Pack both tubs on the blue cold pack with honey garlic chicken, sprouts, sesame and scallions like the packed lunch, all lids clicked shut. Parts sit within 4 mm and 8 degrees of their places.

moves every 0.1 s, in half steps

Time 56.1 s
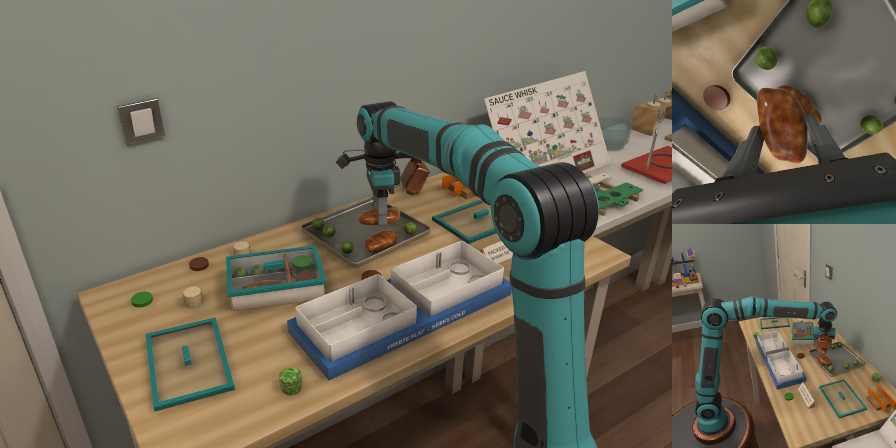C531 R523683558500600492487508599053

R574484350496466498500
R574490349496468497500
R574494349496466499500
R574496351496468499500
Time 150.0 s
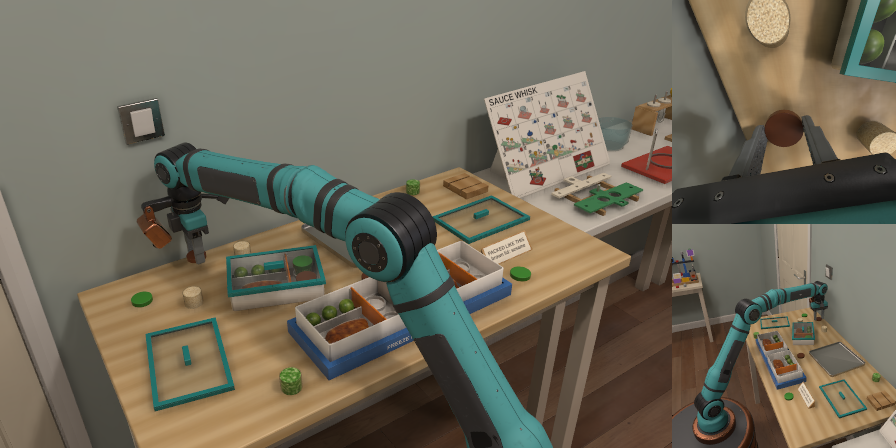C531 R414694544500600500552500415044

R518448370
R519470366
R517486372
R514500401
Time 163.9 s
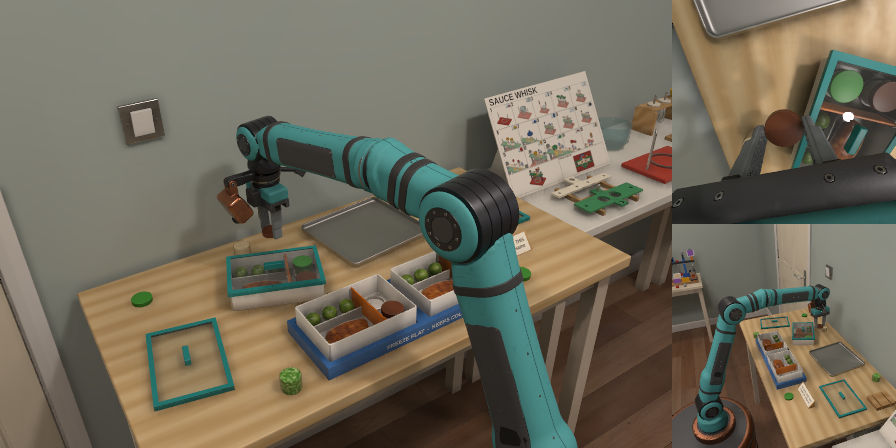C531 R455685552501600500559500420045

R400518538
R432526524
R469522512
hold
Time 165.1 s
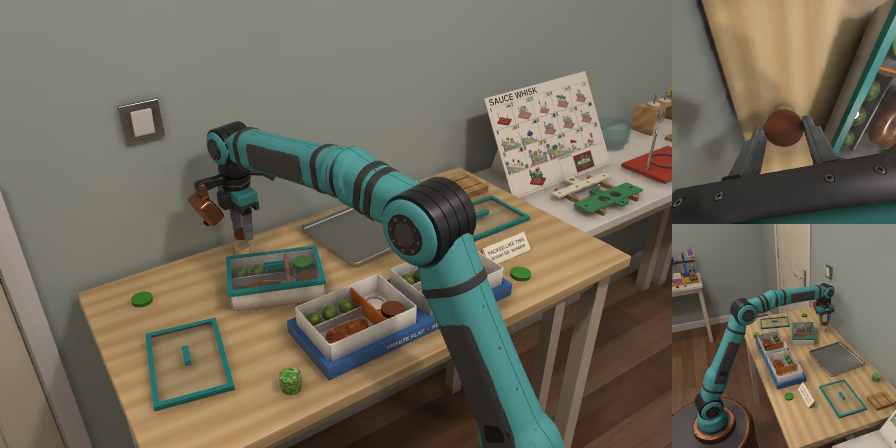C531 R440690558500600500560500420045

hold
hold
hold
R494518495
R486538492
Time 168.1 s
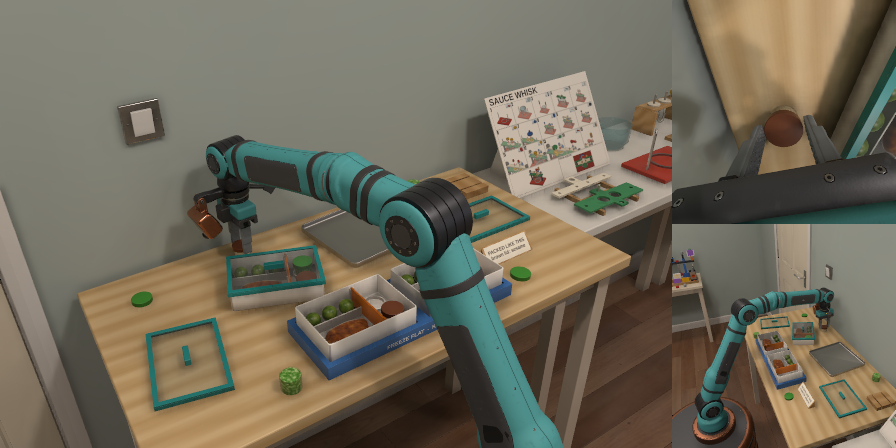C531 R438698557500600500560500420046

R501498498500500500497
hold
R503496500500500500497
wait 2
R507470498
R516440495500498500500
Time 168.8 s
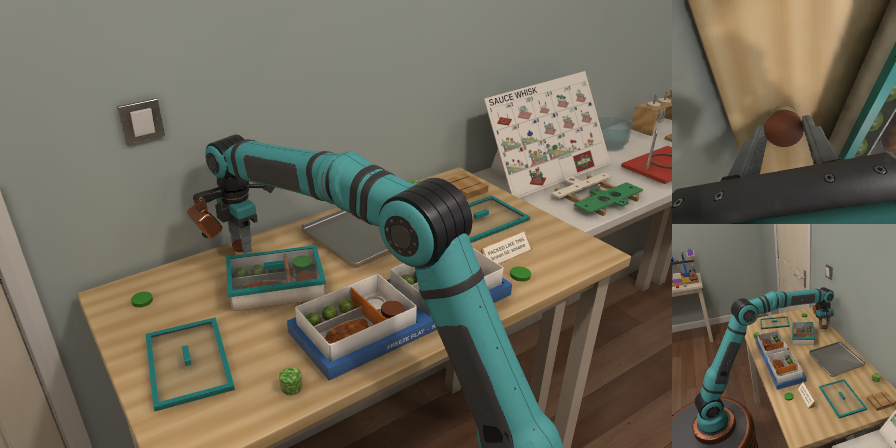C531 R438696557500600500560500420045

R548410486502494501500
R585402473500488500500
R621412464500484500500
R640432458500480500500
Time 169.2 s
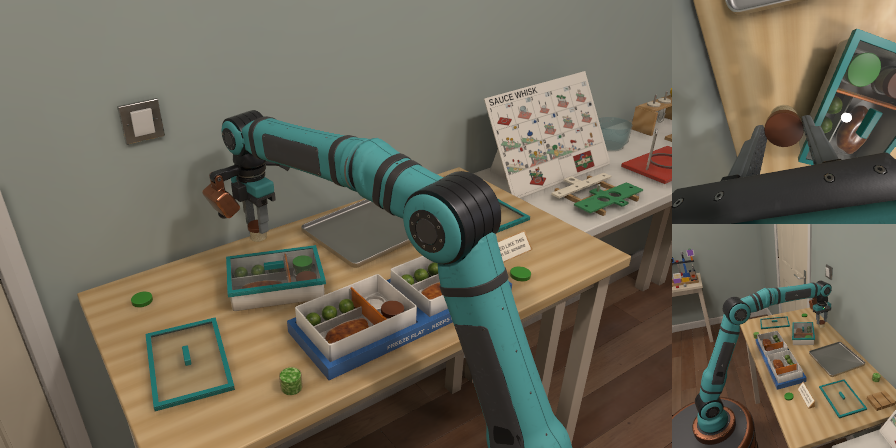C531 R452681553500600500565500424045

R649454455500480500500
R654470452500478500500
R657480450499480499500
R659488450499478499500
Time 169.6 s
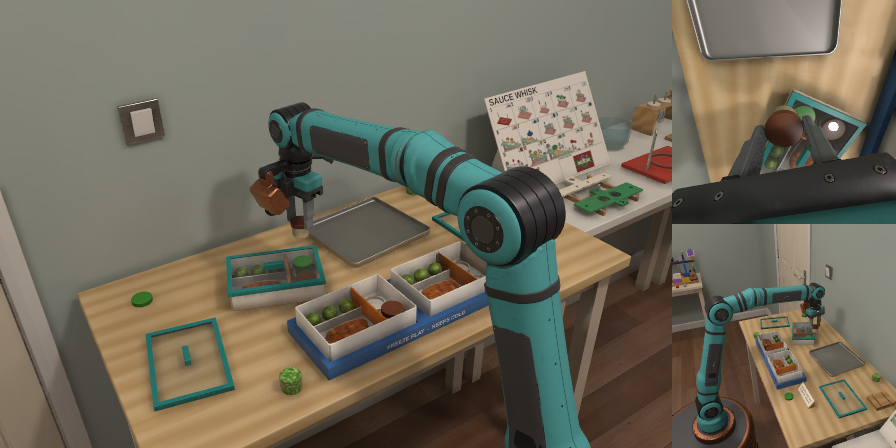C531 R479676545499600500574500433045

R658494449499478499500
R656496451500478500500
R657498452502478499500
R657498452502478499500
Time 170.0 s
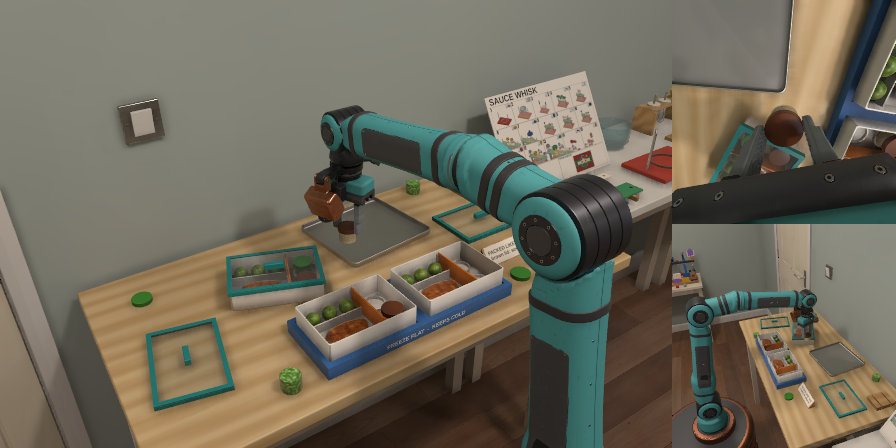C531 R505675536499600500583501444045

R659498451500478497500
R659498451499480498500
R657498451499480498500
R658498450499478498500
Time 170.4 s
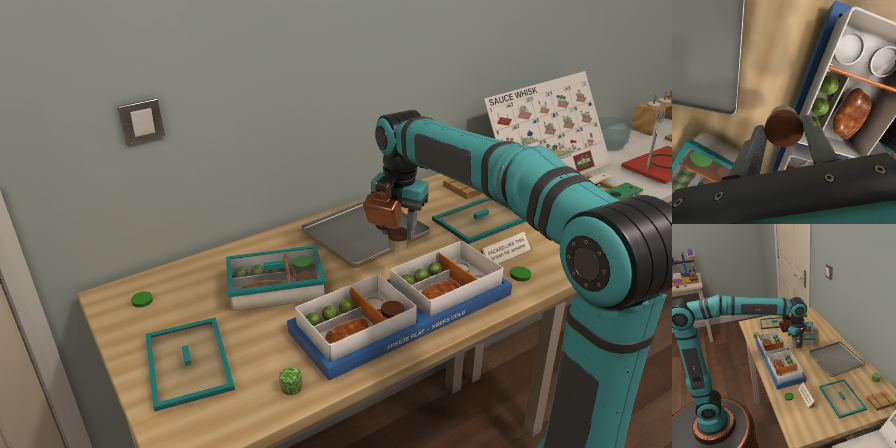C531 R532676528499600500589501455045

R657498451501478497500
R656498451501478497500
R652498453501480497500
R644500455499480498500
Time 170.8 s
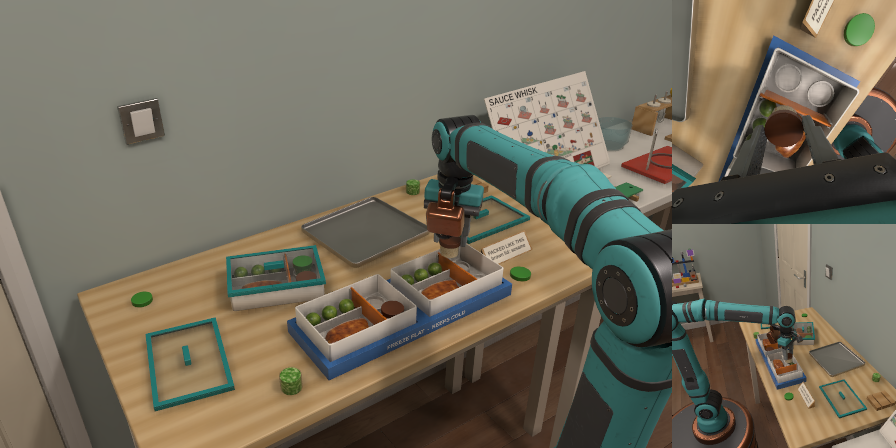C531 R559676520499600500594501467045

R613506465499484498500
R578510476
R540510488499496496500
R517504495
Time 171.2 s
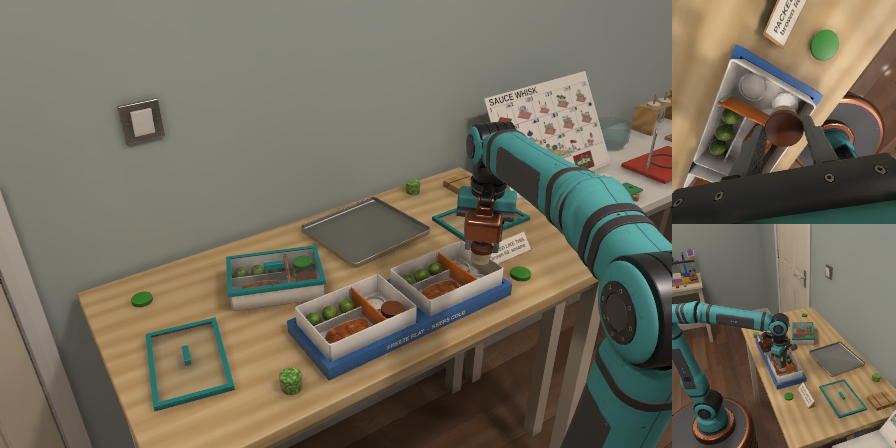C531 R572677516500600500596500472045

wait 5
R499498498
hold
hold
R499522496502500501500
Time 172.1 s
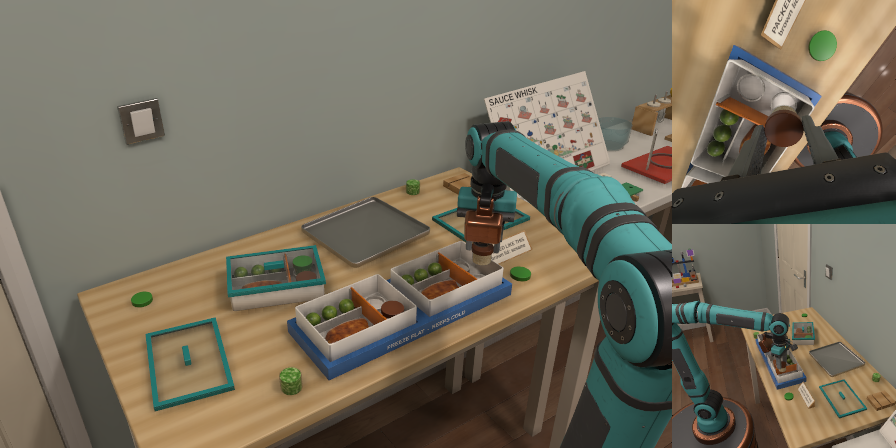C531 R572678516500600500596499472045

R499546496
R499568496
R499568498
R499556498
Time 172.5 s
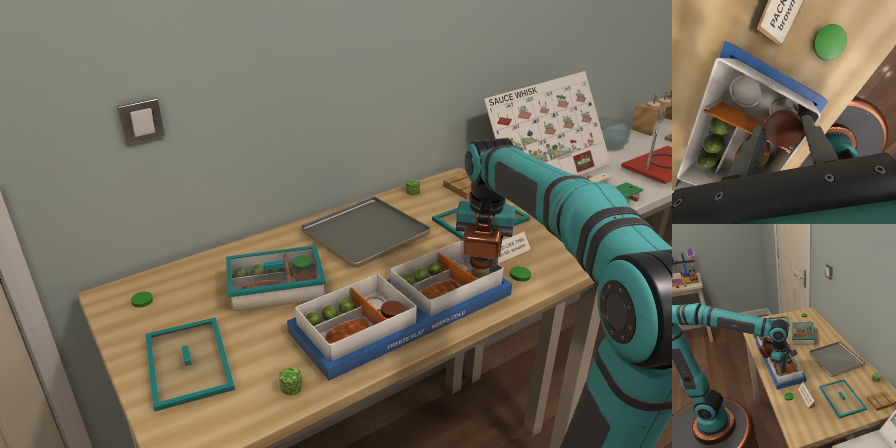C531 R572687516500600501596500472045

R499536498
R499516498
hold
hold
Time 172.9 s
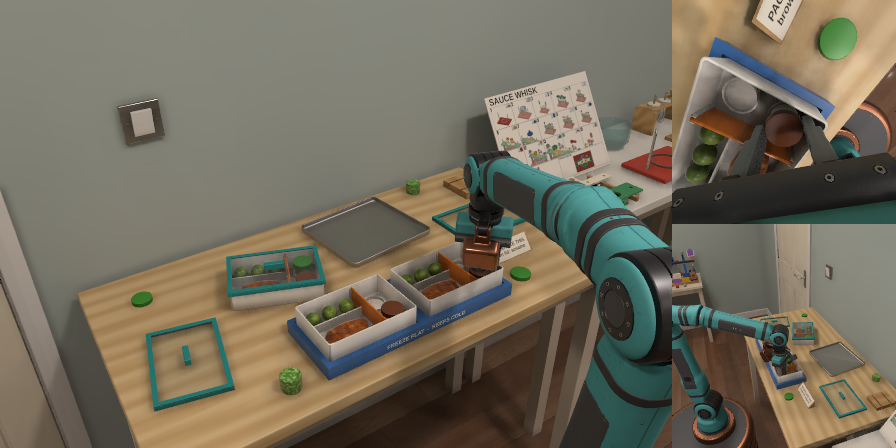C531 R571692516500600501596500472045

hold
R499498498500498500503
hold
hold
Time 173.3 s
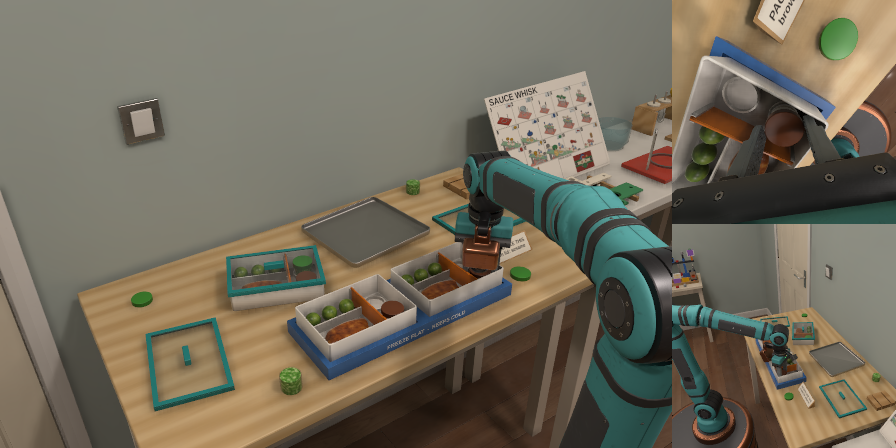C531 R571692516500600501596500473048

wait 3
R499468498
R500440500500502500500
R502418499500506500500
R507424502500514500508
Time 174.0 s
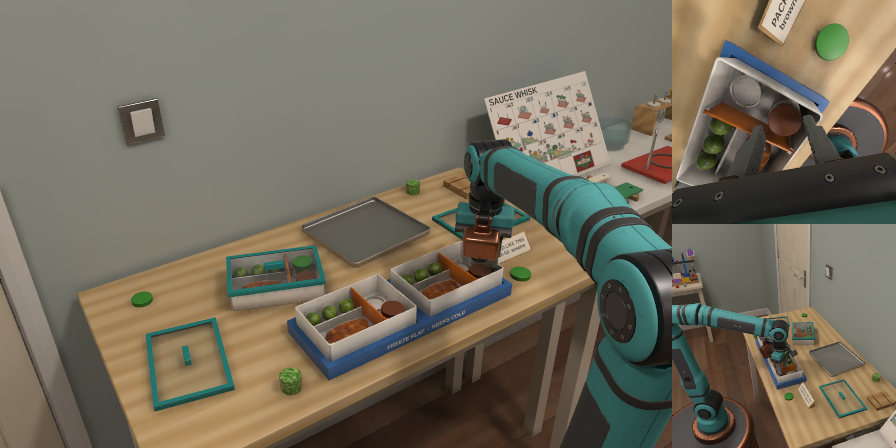C531 R571684516500600501596500472048

R516452504500532500500
R524482509500552500500
R531502514500570500500
R534510517500578500500
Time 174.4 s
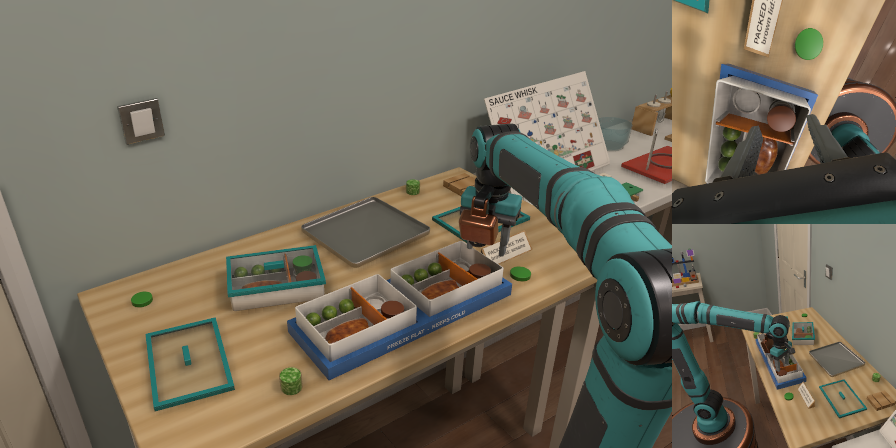C531 R575679517500600500586500448056

R538510517500584500500
R538512516500584500500
R540512517500586500500
R538512516502586501500
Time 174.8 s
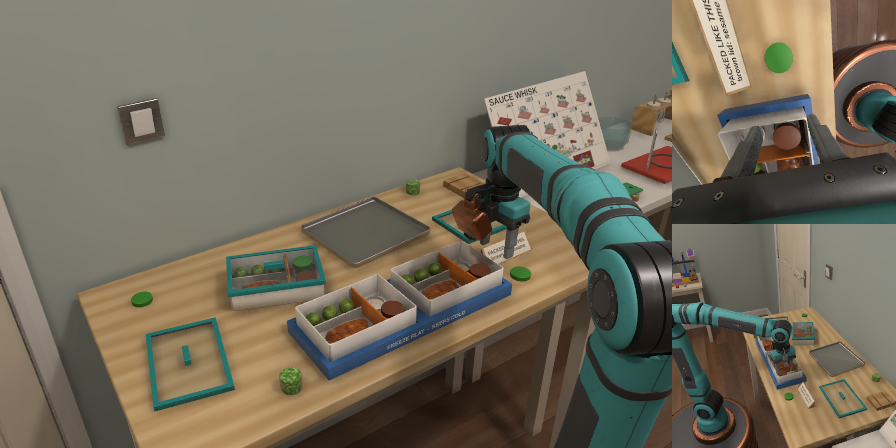C531 R581681521500600500550500414056

R539510516502586501500
R539510516502586501500
R539510517500584500500
R538510517500586500500
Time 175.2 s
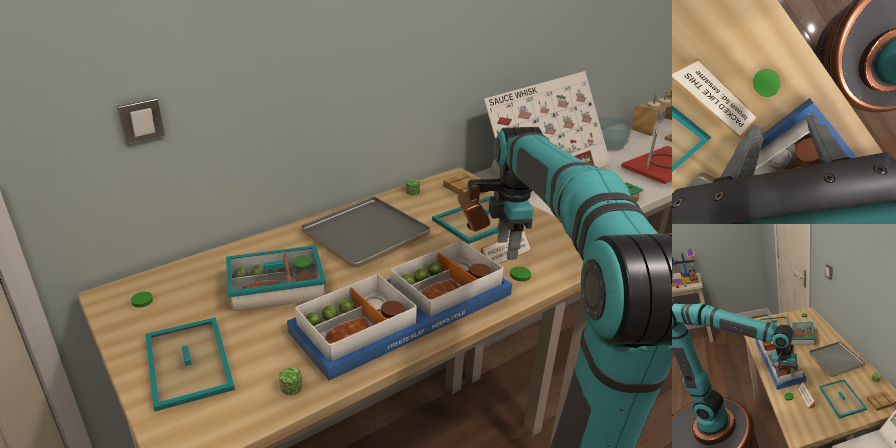C531 R588684524500600500501500400056

R538510516500586500500
R538510516500586500500
R537512515500582500500
R534518516500576500500
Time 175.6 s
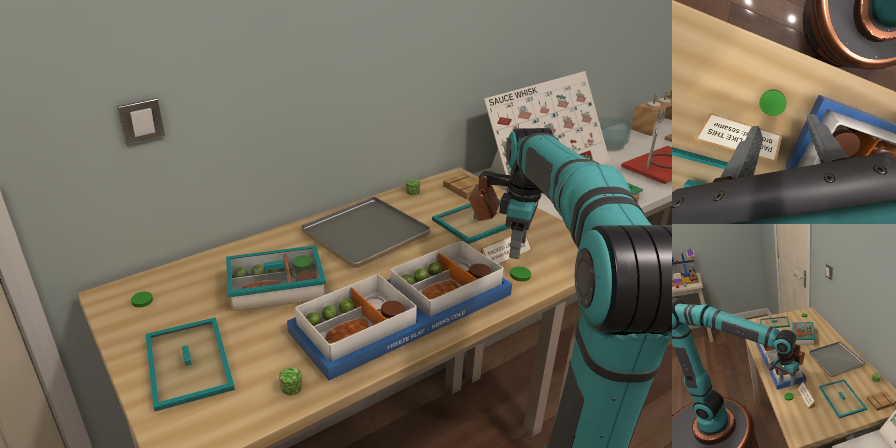C531 R594686527500600500452500412056

R525532512500558500500
R517544507502538499500
R508538501502518499500
hold
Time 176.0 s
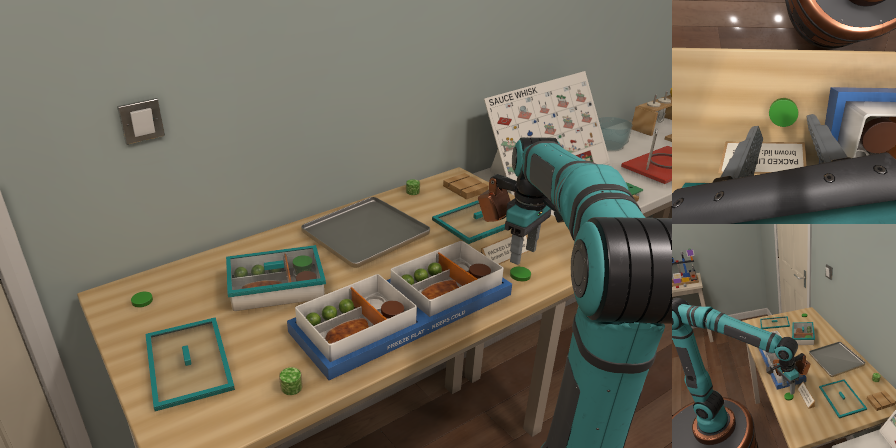C531 R598692529500600500429500429056

hold
R499498499500500500500
hold
R499500499
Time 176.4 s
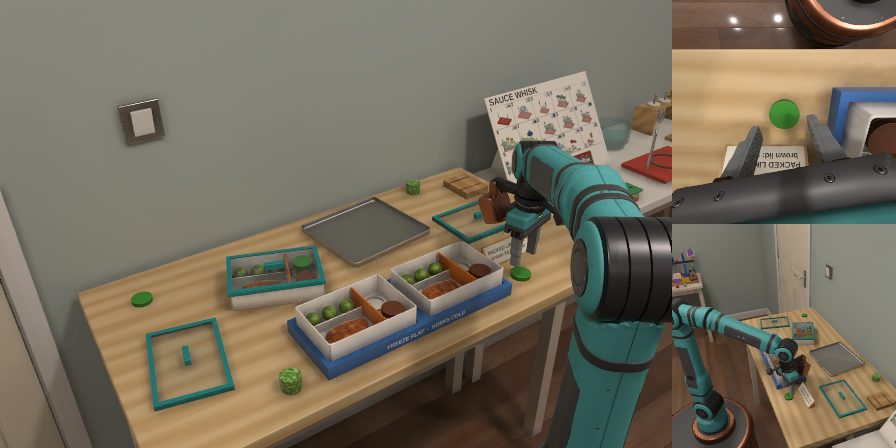C531 R598693529500600500429500430056

R499512499
R497528497
R499544499
R499550499
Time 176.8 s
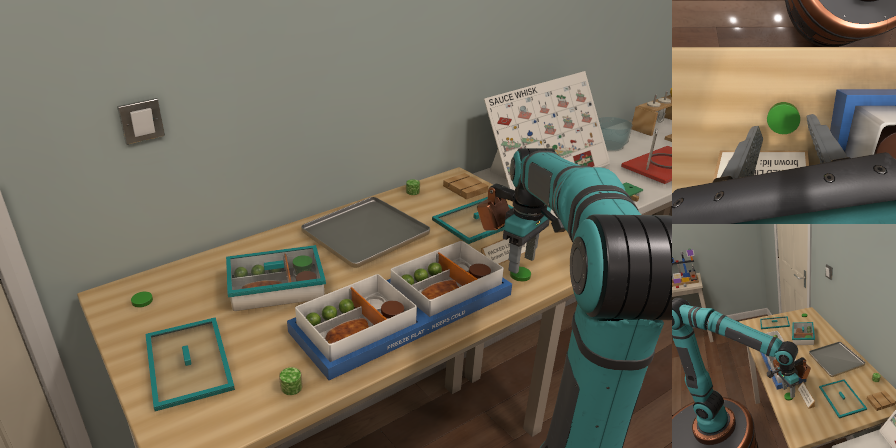C531 R598699529500600500429500430056

R499544499
R499532499
R500516497
hold
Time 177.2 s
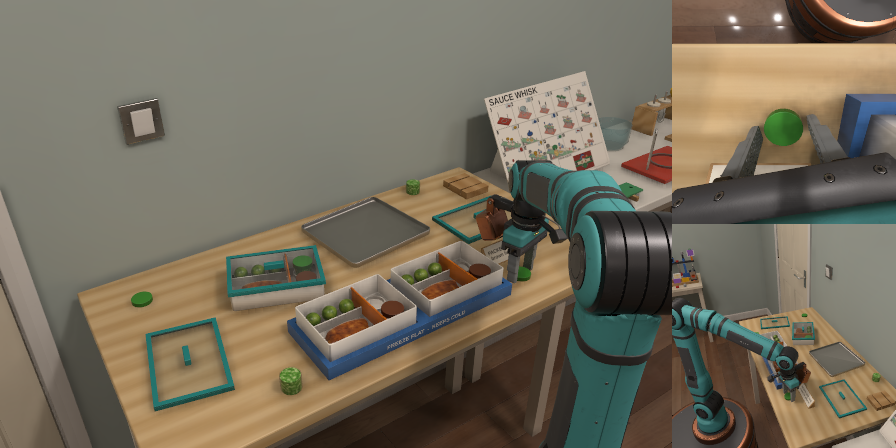C531 R598704529500600500429500430056

R500498497
hold
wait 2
R500498497500500500460
R500498497500500500460
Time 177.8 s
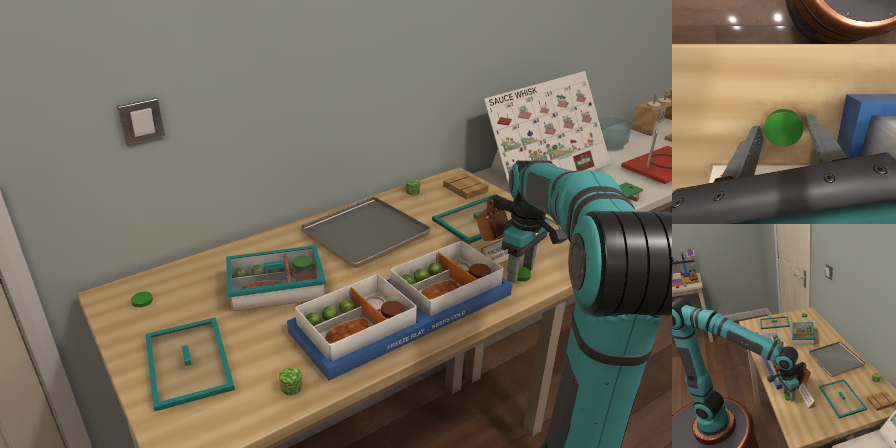C531 R598704529500600500429500430045

R500498497500500500460
R500498497500500500490
R500498497500500500490
R500498497500500500490
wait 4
R499468501
R496438507500496500500
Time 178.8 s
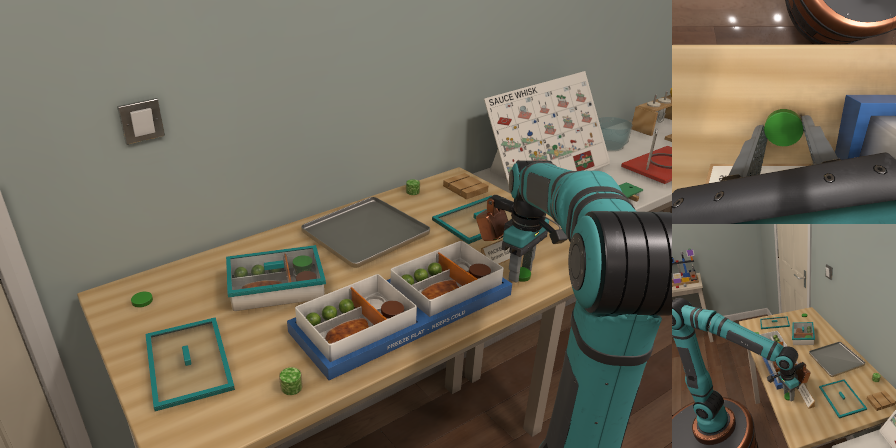C531 R598704529500600499429499430044

R482412535501486499500
R466410568500474500500
R447432607500462500500
R435460632500452500500
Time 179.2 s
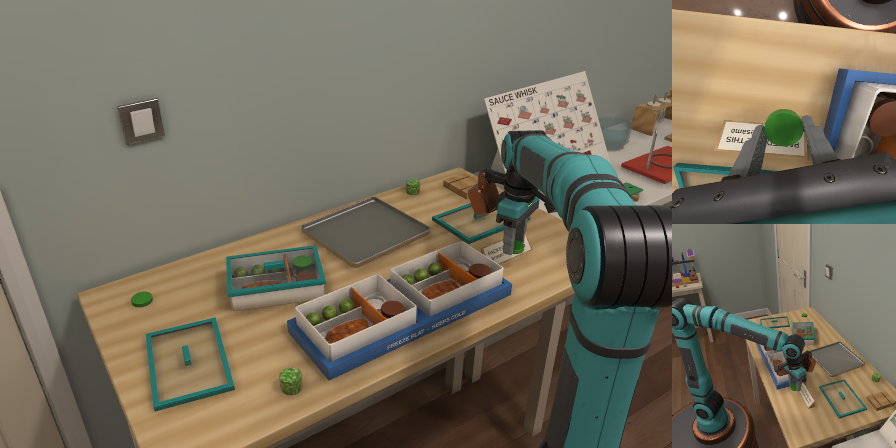C531 R593689539500600500438500422044

R429484645500446500500
R427496649500444500500
R426498649501444502500
R427498649501446502500
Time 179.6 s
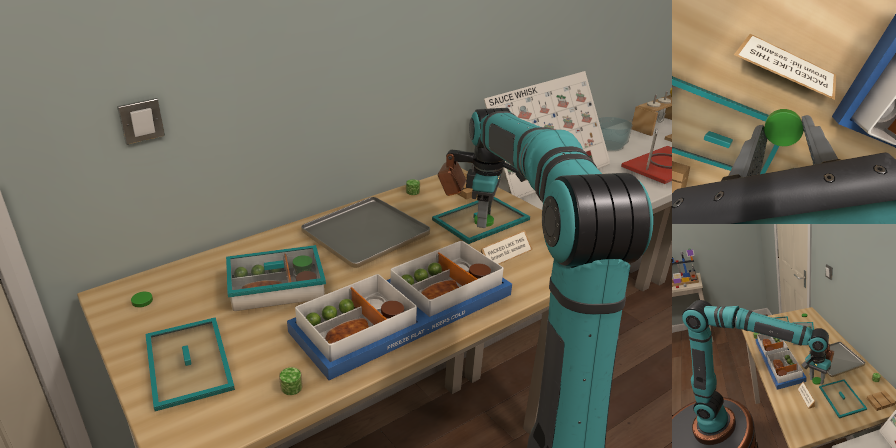C531 R581687564500600499466499406044

R426498650501446502500
R426498648500444500500
R425500648502444500500
R426498648502444500500
